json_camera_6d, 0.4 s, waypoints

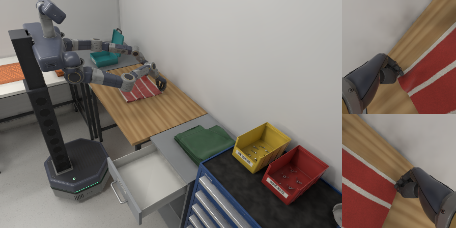R -93 -199 1838, -13 83 55, 82 -22 53, 0, tips 13 51 121, 22 53 126, 3 51 126, -13 52 122, -28 56 110. L -211 -345 2001, -19 75 63, -91 11 -40, 0, tips 13 -64 113, 21 -48 122, 3 -51 123, -13 -56 122, -27 -57 109. Base. Camera 1857, 8 -77 -63
{"right": {"position": [-0.093, -0.199, 1.838], "rotation": [-0.554, -0.521, 0.649, 0.822, -0.219, 0.525], "gripper": 0.000, "thumb": [0.013, 0.051, 0.121], "index": [0.022, 0.053, 0.126], "middle": [0.003, 0.051, 0.126], "ring": [-0.013, 0.052, 0.122], "little": [-0.028, 0.056, 0.110]}, "left": {"position": [-0.211, -0.345, 2.001], "rotation": [0.365, 0.653, -0.664, -0.912, 0.108, -0.395], "gripper": 0.000, "thumb": [0.013, -0.064, 0.113], "index": [0.021, -0.048, 0.122], "middle": [0.003, -0.051, 0.123], "ring": [-0.013, -0.056, 0.122], "little": [-0.027, -0.057, 0.109]}, "base": [0.000, 0.000, 0.000]}

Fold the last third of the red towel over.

{"right": {"position": [-0.093, -0.208, 1.831], "rotation": [-0.553, -0.521, 0.650, 0.826, -0.240, 0.510], "gripper": 0.008, "thumb": [0.015, 0.037, 0.124], "index": [0.021, 0.057, 0.125], "middle": [0.004, 0.056, 0.125], "ring": [-0.013, 0.057, 0.122], "little": [-0.028, 0.058, 0.109]}, "left": {"position": [-0.211, -0.353, 1.993], "rotation": [0.357, 0.654, -0.667, -0.918, 0.116, -0.378], "gripper": 0.015, "thumb": [0.015, -0.035, 0.125], "index": [0.021, -0.061, 0.126], "middle": [0.004, -0.062, 0.126], "ring": [-0.013, -0.059, 0.122], "little": [-0.027, -0.061, 0.109]}, "base": [0.000, 0.000, 0.000]}
